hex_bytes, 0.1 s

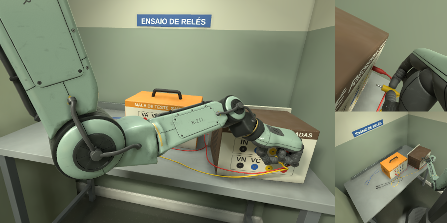R 358 313 497, 35 92 15, 93 -33 -18, 0, tips 23 42 128, 25 65 131, 8 54 74, -13 53 67. Base. Camera 1271, 1 31 95, 100 -4 0

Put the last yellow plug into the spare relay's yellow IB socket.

83B7FB80F7FA80B824FFF800800800800800800800800800800800800800800800
